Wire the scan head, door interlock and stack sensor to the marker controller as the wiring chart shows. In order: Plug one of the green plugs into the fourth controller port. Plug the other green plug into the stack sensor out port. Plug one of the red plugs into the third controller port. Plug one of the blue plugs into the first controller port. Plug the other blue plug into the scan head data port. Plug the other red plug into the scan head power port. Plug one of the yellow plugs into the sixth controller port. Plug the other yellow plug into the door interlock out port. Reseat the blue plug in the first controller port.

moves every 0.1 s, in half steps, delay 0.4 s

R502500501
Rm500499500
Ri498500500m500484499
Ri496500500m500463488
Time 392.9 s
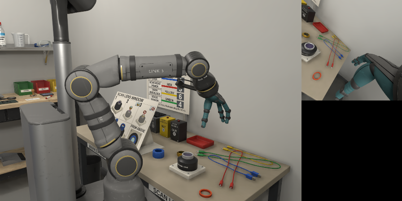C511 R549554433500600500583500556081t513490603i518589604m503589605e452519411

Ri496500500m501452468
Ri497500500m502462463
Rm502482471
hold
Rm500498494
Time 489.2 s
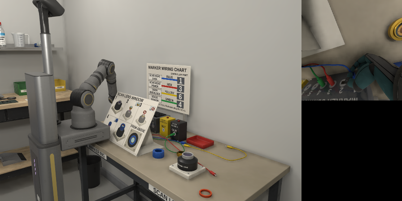C511 R467619652588522458485597519000t515530590i516546592m506537555e430523619

Rt500501500
Rm500500503
Rt500501500i500499499
Rt500499500i500502500
Rt500496500i499506499m500499503
Rt500495500i499508499
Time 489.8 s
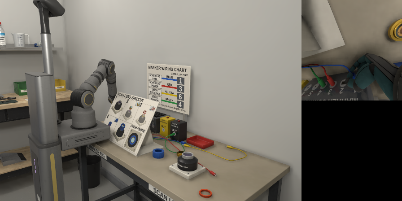C511 R467619651588522458485597519000t515530590i516546592m506537557e429523619

hold
Rm499500502
hold
Rm500501501
R499498497503502503500
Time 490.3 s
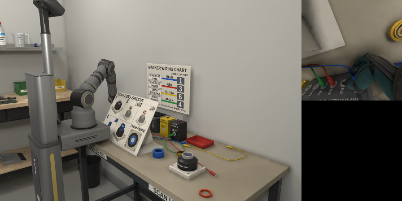C511 R467619651588522457485597519005t514526590i515552591m506536561e429523619

R491498490512506514500
R490500483520512524500
R499504473526518531500
R507504473523520527500
R510504478515514520500
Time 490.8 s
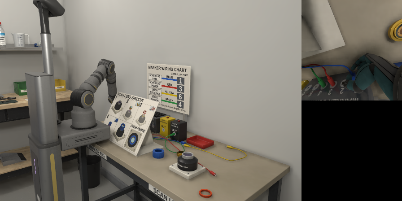C511 R466619651588523457484597519009t514525590i515555591m505537562e429523618

hold
hold
Rt500504500i500496500
Rt500505500
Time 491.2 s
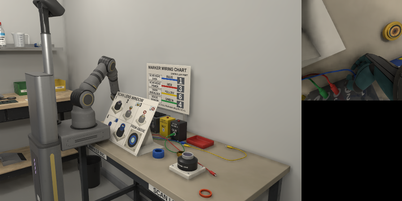C511 R466620647579540454473591533009t514525590i515555591m506537562e431518613

Ri500496500
Ri500495500
hold
Rt500501500i500495500
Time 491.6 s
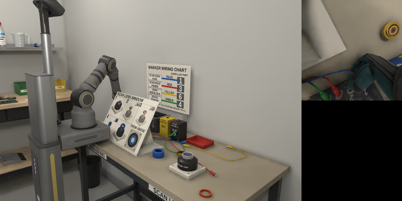C511 R466621646577543453471589535007t514526590i515553591m506537562e432517610

Rt500502500i500495500
Rt500503500
Rt500504500i501495500
Rt500504500i501495499
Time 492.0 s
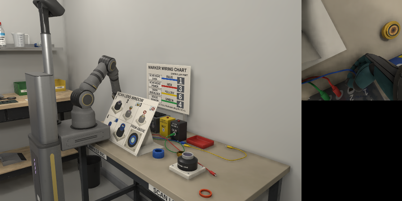C511 R466621646577543453471589535000t514530590i515548592m506537562e432517610

Rt500504500
Rt500504499i500496498
Rt500505499
Rt501505499
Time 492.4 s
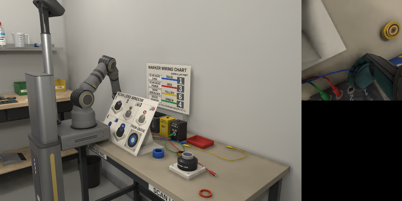C511 R466621646577543453471589535000t514533591i516543592m506537562e432517610

Rt501505499i501496498
Rt501506499
Ri501496498
R502496496501502503500t501504497i501496497
R498484490502510512500t502511492i502489492m500500498
R497468481501518522500t504518486i504483486m500500497
R501446477504518537500t505522483i505480482
R512430472506512546500t504520486i504482485m500500497
R527420464512494553500t505520485i505481484m500500497
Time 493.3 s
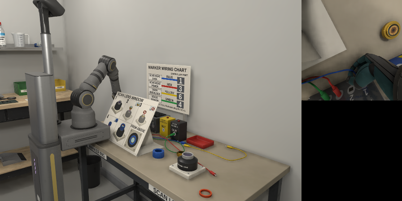C511 R466620646577543453471589535000t514535592i516543593m506537562e432517610

R540418454518474554500t505521484i505480483
R552420440522454551500m500500497e508464386
R560424428523442547500
R564428419523436543500i505479482m500500498
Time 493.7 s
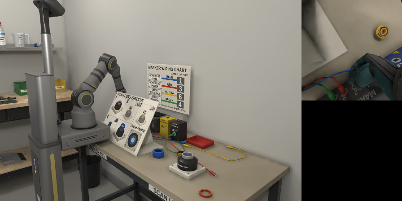C511 R465616644567553448463585538000t514536591i516543592m506537560e434514603

R565432415519436537500m500500498
R563438416515442531500m500500498
R553448427511452524500
R537466451507468518500t505519483m500501498
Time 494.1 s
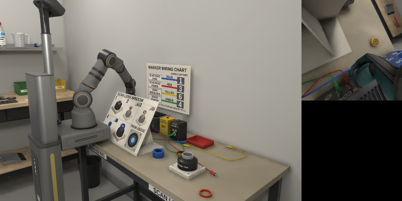C511 R472604637555576465433565536000t513538591i516544592m506537556e436508587

hold
hold
hold
hold
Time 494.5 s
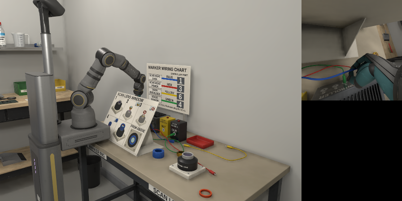C511 R481595625548587488414549517000t513538591i516544592m506537554e437507576

R503498497500498500500
R513490484499492502500
R528478466501486503500
R545458441502476505500
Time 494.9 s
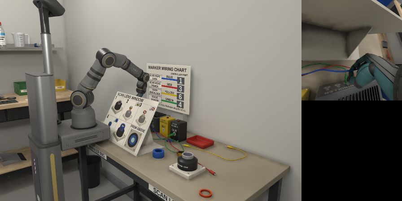C511 R483593622544589493411545511000t513537591i516543592m506538552e437507574

R559440423503470508500
R568418414501468507500
R567402416502472505500
R554392430499480502500
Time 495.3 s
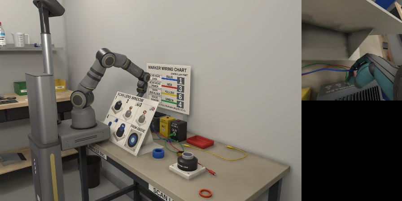C511 R485592621544590495411544508000t513537591i516543592m506538552e438508573

R539394449500486500500
R525404467499492497500
R516420479
R509448489
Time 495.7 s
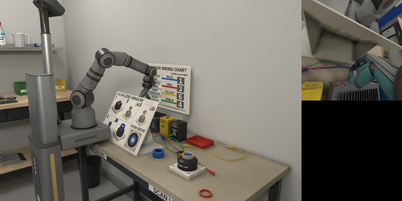C511 R493583611541591502409541496000t513537591i516543592m506538552e437508568

R504472495
hold
hold
hold
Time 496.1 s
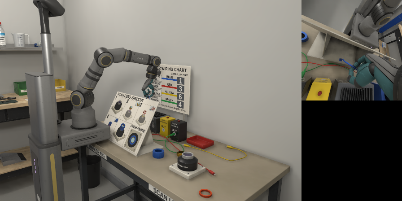C511 R499566603541591506410542489000t513537591i516544592m506538552e435507568

hold
hold
hold
hold
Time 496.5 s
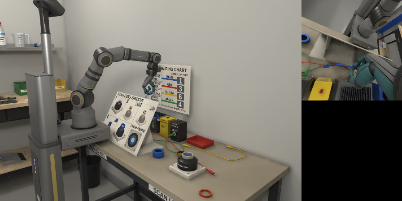C511 R499562602542591505410542489000t513537591i516543592m506538552e435506568

hold
hold
hold
hold
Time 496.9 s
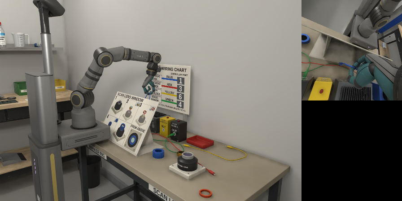C511 R499562602542591505410542489000t513537591i516543592m506538552e435506568

hold
hold
hold
hold
